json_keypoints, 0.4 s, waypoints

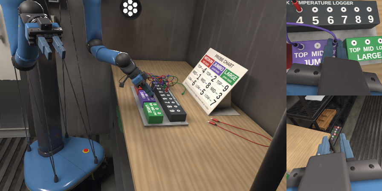R 524 -353 388, 89 -28 -37, -30 -95 0, 27. L 557 170 91, 59 36 -72, 52 -85 0, 10. Base. Camera 1058 -730 581, -46 77 -44, 83 56 10
{"right": {"points": [417.0, -319.5, 432.2, 530.6, -330.4, 388.2, 516.6, -375.3, 388.4]}, "left": {"points": [485.6, 126.4, 177.0, 564.5, 156.9, 90.6, 548.6, 182.9, 90.6]}, "base": [0.0, 0.0, 0.000]}

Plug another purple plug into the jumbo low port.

{"right": {"points": [417.4, -319.4, 432.3, 531.0, -330.3, 388.3, 517.0, -375.2, 388.5]}, "left": {"points": [485.0, 126.7, 171.9, 561.3, 161.5, 85.5, 550.7, 178.9, 85.5]}, "base": [-0.1, 0.0, 0.000]}
